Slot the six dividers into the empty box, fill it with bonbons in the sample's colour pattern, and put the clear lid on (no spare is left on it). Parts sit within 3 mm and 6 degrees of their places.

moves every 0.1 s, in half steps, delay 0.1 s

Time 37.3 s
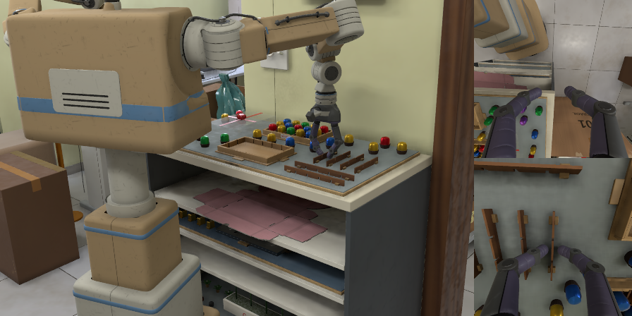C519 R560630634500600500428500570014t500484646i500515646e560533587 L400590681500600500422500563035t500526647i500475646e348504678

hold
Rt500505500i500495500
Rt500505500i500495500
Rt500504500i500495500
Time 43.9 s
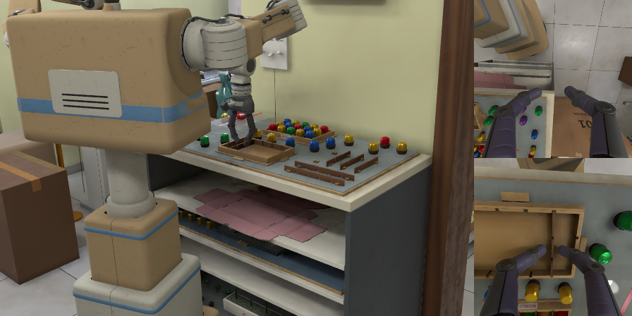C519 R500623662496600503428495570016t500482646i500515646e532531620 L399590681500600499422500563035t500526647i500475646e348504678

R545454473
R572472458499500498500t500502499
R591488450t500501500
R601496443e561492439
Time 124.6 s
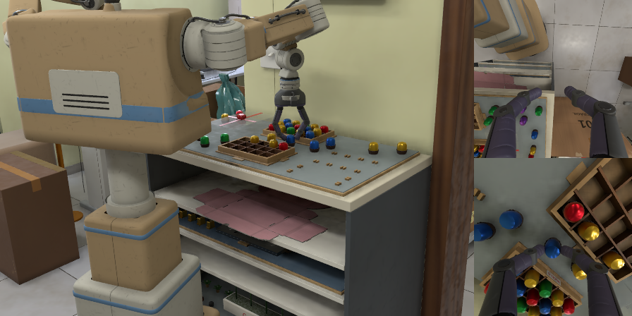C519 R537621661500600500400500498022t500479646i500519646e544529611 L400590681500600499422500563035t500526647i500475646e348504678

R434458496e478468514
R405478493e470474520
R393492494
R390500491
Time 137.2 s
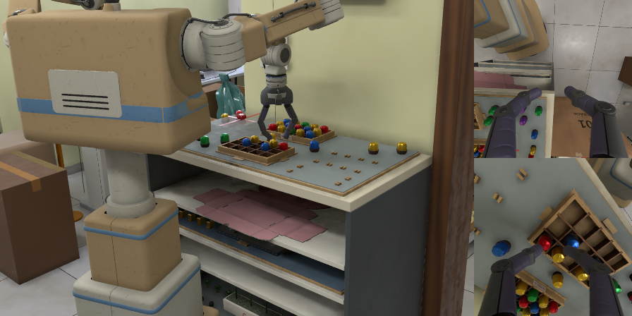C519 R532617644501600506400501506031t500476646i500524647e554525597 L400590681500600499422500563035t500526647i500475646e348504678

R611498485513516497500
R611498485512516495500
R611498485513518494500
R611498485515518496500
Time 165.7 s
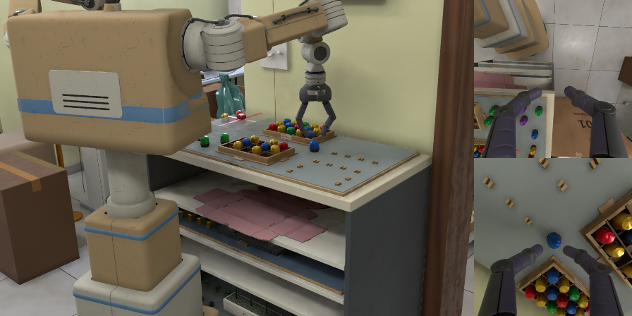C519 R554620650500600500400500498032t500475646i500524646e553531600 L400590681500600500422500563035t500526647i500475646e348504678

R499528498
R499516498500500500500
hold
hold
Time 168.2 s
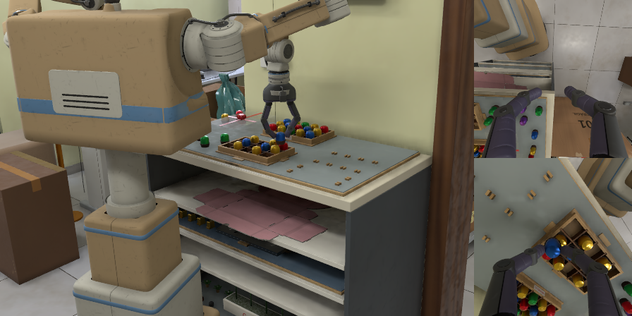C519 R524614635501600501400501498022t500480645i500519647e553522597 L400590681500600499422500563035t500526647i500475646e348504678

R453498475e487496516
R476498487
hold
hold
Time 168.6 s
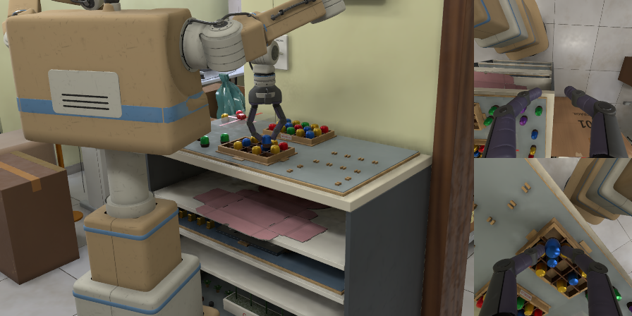C519 R517614632500600500400500498022t500480645i500519647e551521599 L400590681500600500422500563035t500526647i500475646e348504678

hold
R497516497
R496534495
R497540497
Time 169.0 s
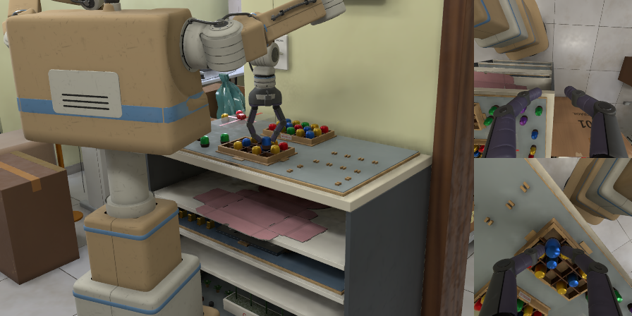C519 R517618632500600500400500498022t500480645i500519647e552524600 L400590681500600500422500563035t500526647i500475646e348504678

R500534497
R500526497
R499518496
R499508498500500500500
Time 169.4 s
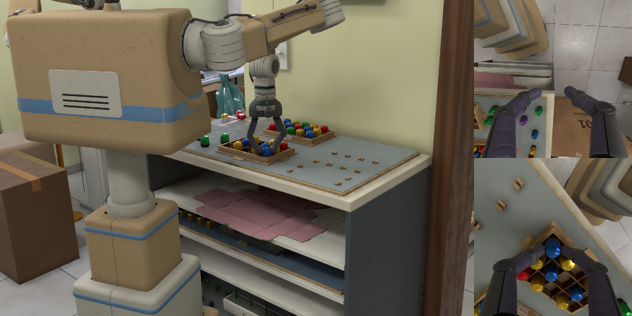C519 R517624632500600500400500498022t500480645i500519647e552528601 L400590681500600500422500563035t500526647i500475646e348504678

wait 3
Rt500502500i500497499
Rt500499500i500499500
Rt500498500i500502500
Rt500497500i500503500
hold
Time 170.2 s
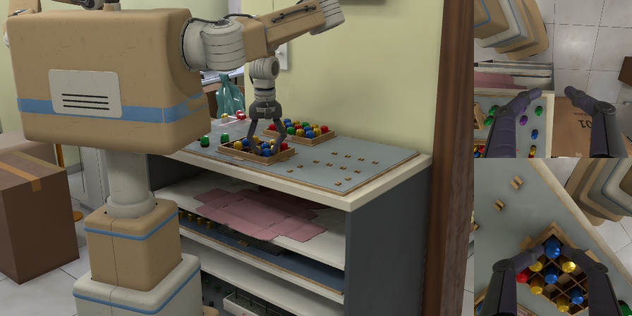C519 R517625632500600500400500498025t500478646i500520647e552528601 L400590681500600499422500563035t500526647i500475646e348504678

hold
R499484498
R499460498i500502500
R500428494500504500500
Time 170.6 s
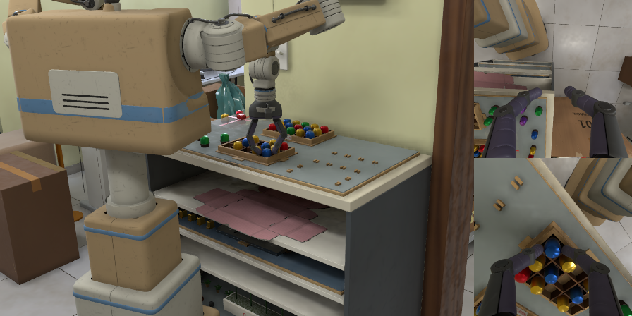C519 R517623632500600500400500498028t500476646i500522646e552526600 L400590681500600499422500563035t500526647i500475646e348504678

R501402489500510500500e500436472
R501392486500516500500e493420464
R501390483499520498500e488418461
R501404483499520498500e486430462
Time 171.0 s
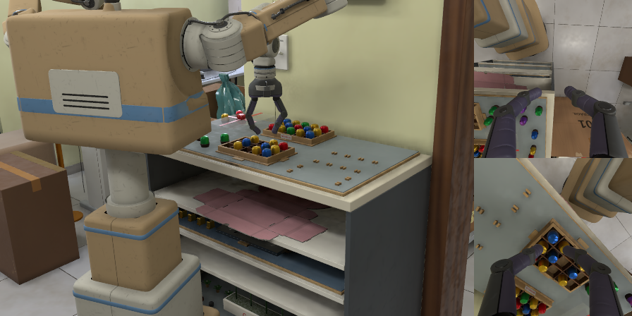C519 R518604631500600501400500506030t500476646i500523646e551511593 L400590681500600499422500563035t500526647i500475646e348504678

R501428486500514500500e487446469
R501458492498508501500e489464481
R500482494
R500494497
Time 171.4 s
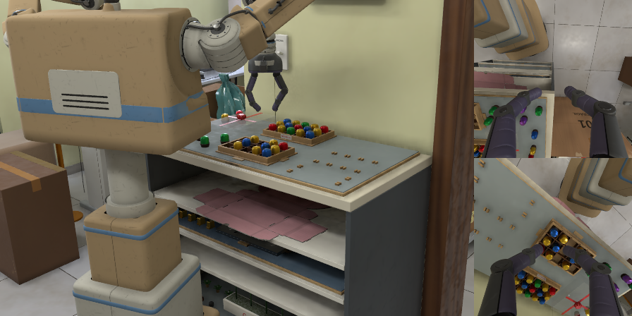C519 R518591628500600500401500515030t500476646i500523646e549503587 L400590681500600499422500563035t500526647i500475646e348504678

hold
hold
B500499497
B500497489
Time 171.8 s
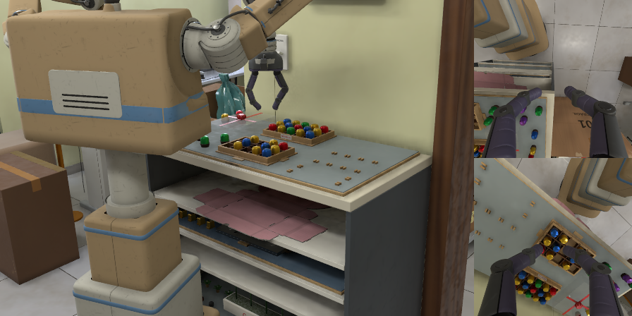C519 R518591628500600500401500515030t500476646i500523646e549503587 L400590681500600500422500563035t500526647i500475646e348504678

B499495477
B499492464
B499489452
B498486442
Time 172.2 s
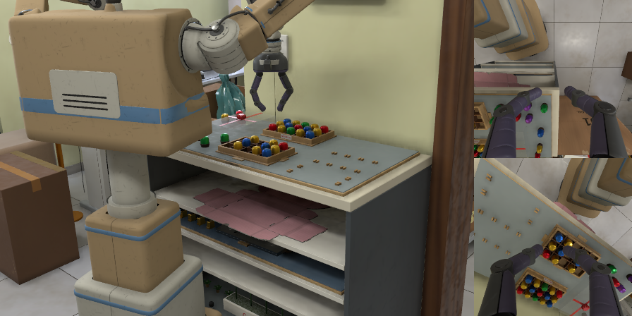C519 R523591620500600500403500523030t500476646i500523646e552503574 L409590682500600499427500569035t500526647i500475646e360504683

B498484432
B497482424
B497481421
B497481419
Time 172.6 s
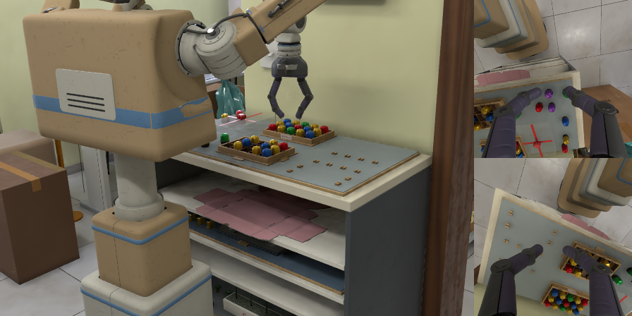C519 R535591596500600500409500542030t500476646i500523646e553503544 L435590679500600499442500582035t500526647i500475646e389504691

B497481419
B497481419
B497483425
B498484432
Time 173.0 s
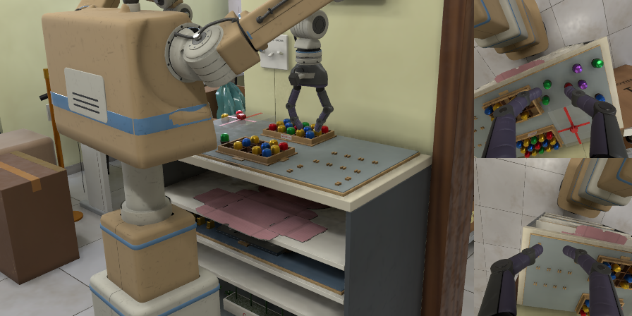C519 R541591566500600500421500561030t500476646i500523646e547503512 L463590670499600500462500593035t500526647i500475646e420504692

B498486442
B499488450
B499492462
B499494475
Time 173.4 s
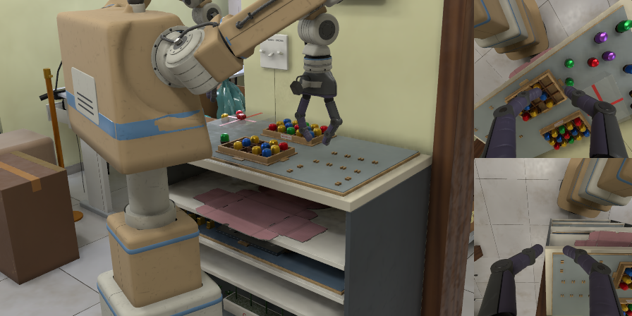C519 R542591545500600500432500573030t500476646i500523646e540503492 L482590660499600500478500597035t500526647i500475646e441504689

B499497488
hold
hold
hold
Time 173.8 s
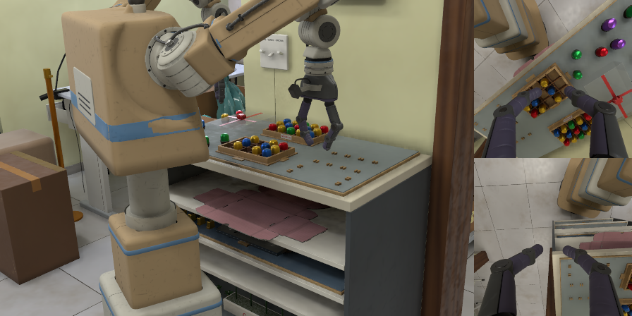C519 R541591541500600500434500575030t500476646i500523646e539503489 L485590658499600500481500598035t500526647i500475646e443504688

hold
hold
L499518514500498500500
L501542533500496500500
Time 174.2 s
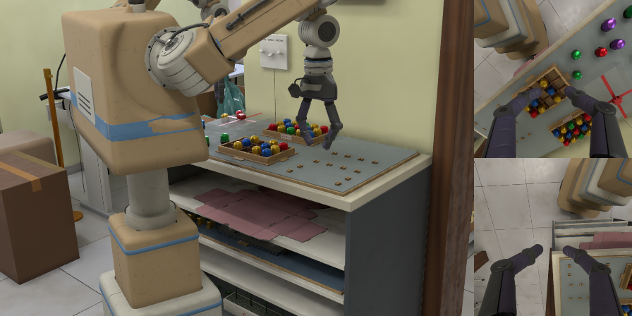C519 R541591541500600500434500575030t500476646i500523646e539503490 L485590658500600500481500598035t500526647i500475646e443505689

L504568551500492500500
L505582561502492499500
L504584564502492499500
L505580561502492499500
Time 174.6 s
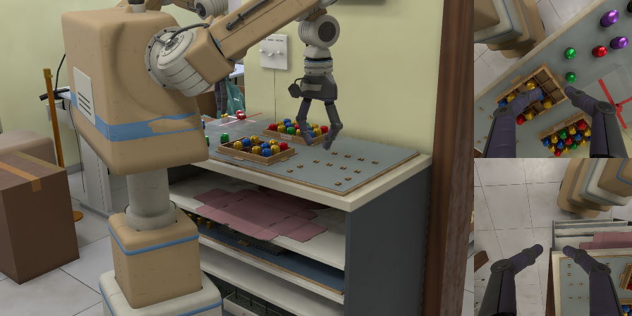C519 R541591541500600500434500575030t500476646i500523646e539503490 L486605669499600500476500597035t500526647i500475646e443516694

L502562548502492499500e500536513
L501544533
L500522516
hold
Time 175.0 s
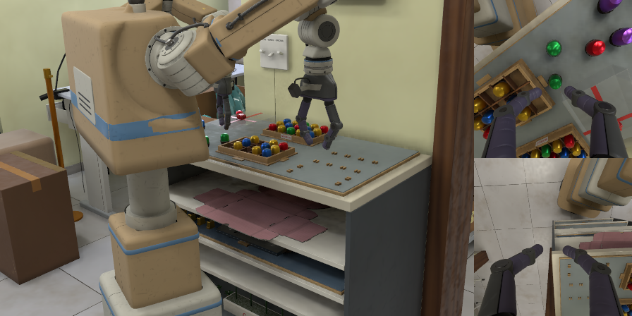C519 R541591541500600500434500575030t500476646i500523646e539503490 L487618678499600500472500596035t500526647i500475646e443522696

hold
L499496498
L499500498
L499514498
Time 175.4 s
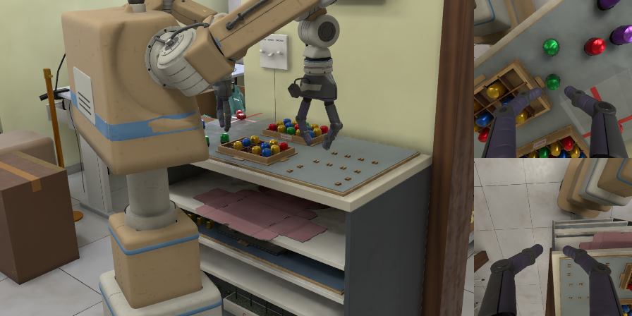C519 R541591541500600500434500575030t500476646i500523646e539503490 L487618679499600500472500596035t500526647i500475646e443522696

L496528498
L496532498e505534506
L496528498500498497500
L496516498
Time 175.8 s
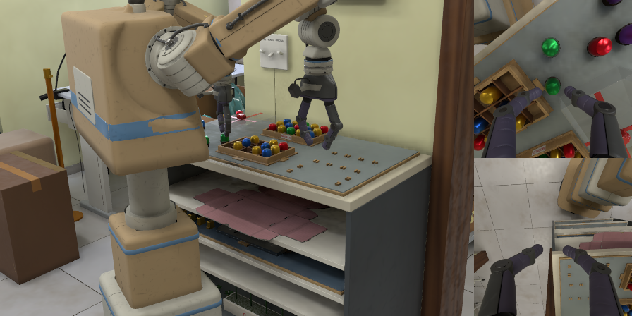C519 R541591541500600500434500575030t500476646i500523646e539503490 L487624678499600500472500596035t500526647i500475646e444528697

hold
L499498498
hold
Lt500494499i500505500
hold
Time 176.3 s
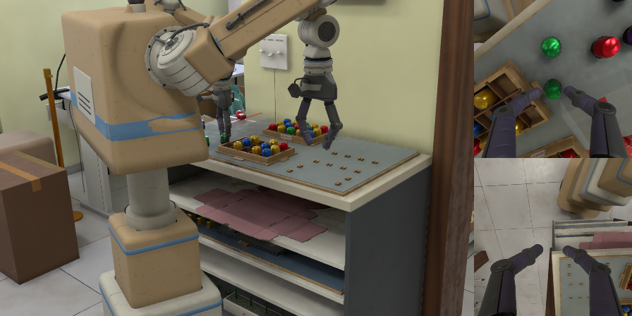C519 R541591541500600500434500575030t500476646i500523646e539503490 L486625678500600500471500596035t500526647i500475646e444528697

Lt500494500i500505500
Lt500495500i500505500
Lt500499500i500501500
Lt500497498i500505498
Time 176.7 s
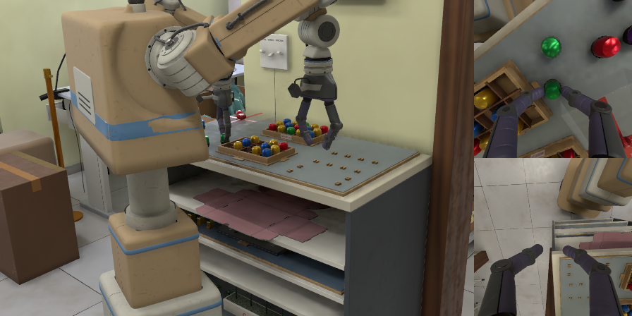C519 R541591541500600500434500575030t500476646i500523646e539503490 L486625678500600500471500596024t500519646i500479647e444528697

L499492498i500507497
L500470497t500495499i500507498
L503448495500502500500
L521442482500506500500t500495499
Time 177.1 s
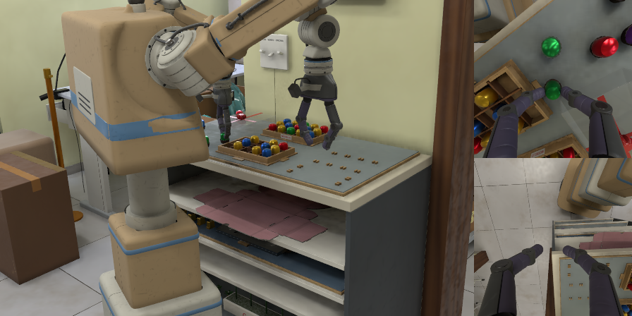C519 R541591541500600500434500575030t500476646i500523646e539503490 L487622678501600500471500596022t500519646i500480646e443526697

L547450469501512502500
L575470453501518502500
L589490441500522500500
L593498437500524500500
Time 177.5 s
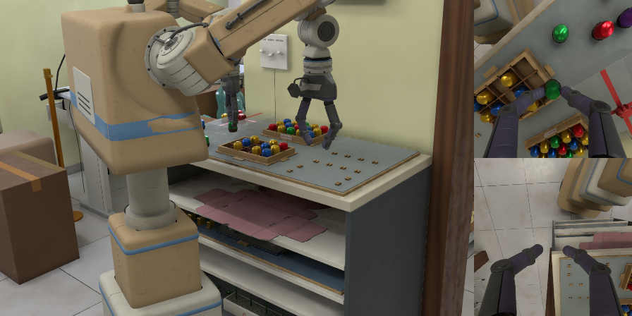C519 R541591541500600500434500575030t500476646i500523646e539503490 L498614672500600500481499598022t500519646i500480646e456522689

L589498441500524500500
L569498452499518498500e565500437
L547498466499512498500
L521498485500506497500
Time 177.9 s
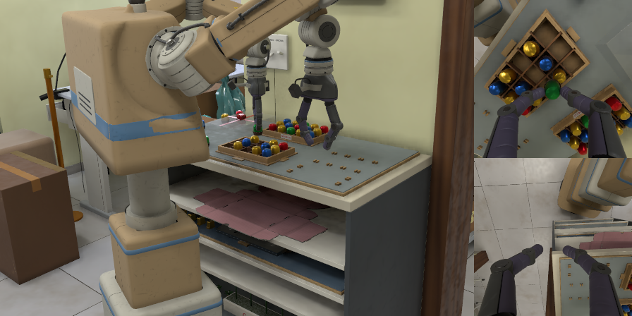C519 R541591541500600500434500575030t500476646i500523646e539503490 L515614660499600500495500600022t500519646i500480646e470522677

L505498496
hold
hold
hold
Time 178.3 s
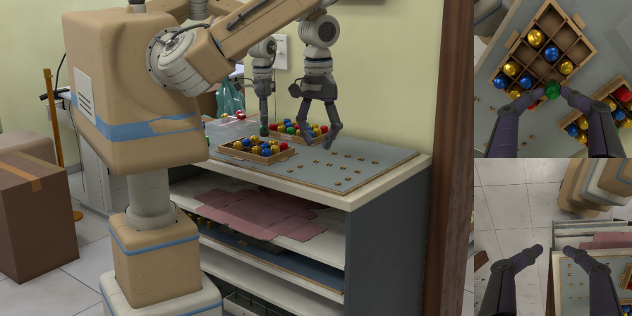C519 R541591541500600500434500575030t500476646i500523646e538503490 L517614659500600500497500600022t500519646i500480646e470522677

hold
hold
L496498501
hold
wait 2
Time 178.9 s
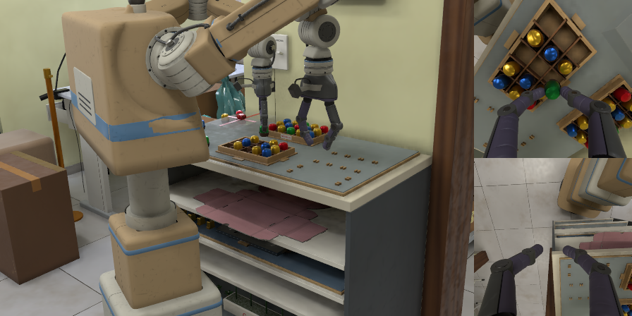C519 R541591541500600500434500575030t500476646i500523646e539503490 L517614659500600500497500600022t500519646i500480646e470522677

L497516500
L497534500
L496538498
L497532500
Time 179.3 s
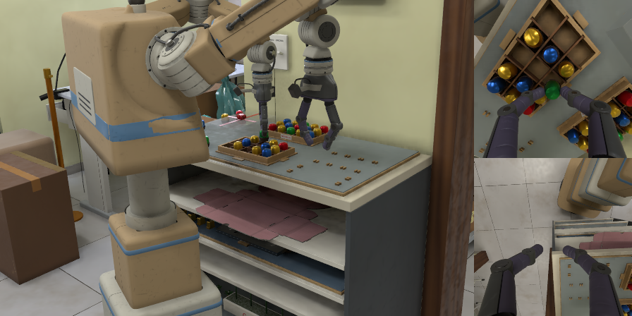C519 R541591541500600500434500575030t500476646i500523646e539503490 L517620659500600500497500600022t500519646i500480646e471526677

L497524500500502500500
L496518498
hold
L497502500
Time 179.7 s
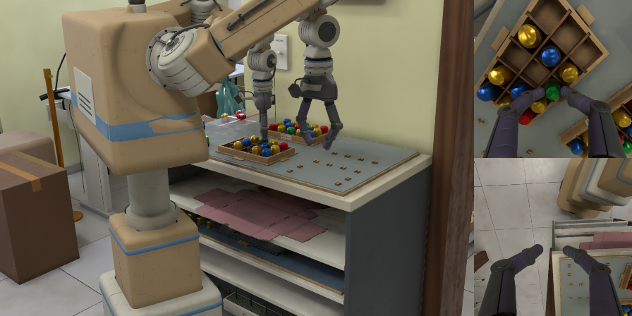C519 R541591541500600500434500575030t500476646i500523646e539503490 L517624659500600500498500600022t500519646i500480646e472528677

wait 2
Lt500497499i500504499
Lt500499500i500502500
Lt500501500i500499500
Lt500503500i500497500
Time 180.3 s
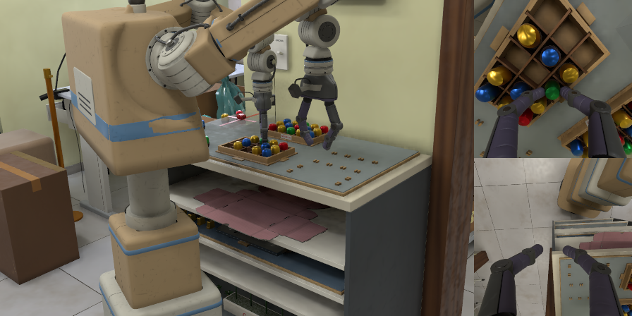C519 R541591541500600500434500575030t500476646i500523646e539503490 L517624659500600500498500600025t500520646i500479647e472529677

Lt500503500i500497500
hold
Lt500502500
Lt500502500
L497494500
L497476500
L496458501
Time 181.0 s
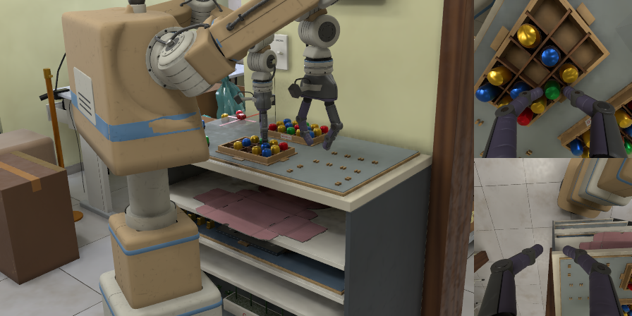C519 R541591541500600500434500575030t500476646i500523646e538503490 L517623659500600500498500600031t500524646i500477647e472528677

L486458514
L472470532
L453486556
L435494578
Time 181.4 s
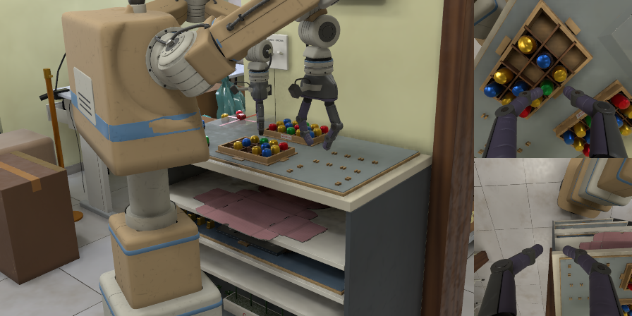C519 R541591541500600500434500575030t500476646i500523646e539503490 L512617665500600500498500600031t500524646i500477647e465524682

L424498593e427490556
L421500595e422492553
L424500593
L422498594
